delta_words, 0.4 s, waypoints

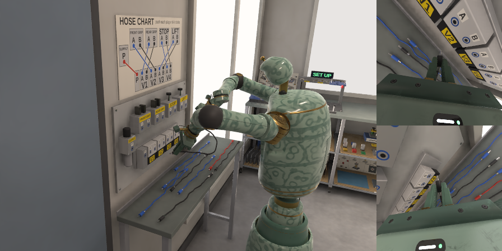R 52 517 1552, -59 77 22, 74 42 52, 12. L -41 604 1376, -52 82 24, -10 -34 94, 12. Base. Camera 773, 1 32 95, 100 -3 0

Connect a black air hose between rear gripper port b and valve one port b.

R left 65 up 55 near 126 tipnear 4 ccw 18 tipleft 9 close 12 L left 29 up 21 near 50 tipaway 8 cw 18 tipleft 4 close 12 B500500500
